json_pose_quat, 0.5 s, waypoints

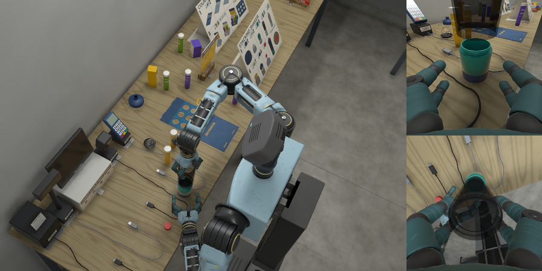R 339 -41 226, -1 0 -100, -36 -93 0, 59, tips 19 -36 130, 19 39 131, -19 37 131, -19 -33 131. L 310 6 56, 55 -79 -26, -82 -57 0, 86, tips 19 51 131, 19 -51 131, -19 -51 131, -19 51 131. Base. Camera -7 694 1737, 20 -51 -84, -88 -47 7
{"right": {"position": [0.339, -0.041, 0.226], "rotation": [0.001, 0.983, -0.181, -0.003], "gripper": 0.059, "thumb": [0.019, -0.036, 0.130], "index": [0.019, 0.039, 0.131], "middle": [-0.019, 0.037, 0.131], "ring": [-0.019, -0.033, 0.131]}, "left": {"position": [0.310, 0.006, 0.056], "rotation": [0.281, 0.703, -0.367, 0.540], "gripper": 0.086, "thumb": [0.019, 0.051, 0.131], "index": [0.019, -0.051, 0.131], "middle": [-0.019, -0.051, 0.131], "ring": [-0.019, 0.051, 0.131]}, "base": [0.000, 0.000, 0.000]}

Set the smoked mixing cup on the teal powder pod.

{"right": {"position": [0.345, -0.047, 0.202], "rotation": [0.000, 0.990, -0.138, 0.001], "gripper": 0.044, "thumb": [0.018, -0.002, 0.120], "index": [0.022, -0.013, 0.107], "middle": [-0.016, -0.014, 0.107], "ring": [-0.016, 0.016, 0.107]}, "left": {"thumb": [0.019, 0.051, 0.130]}}
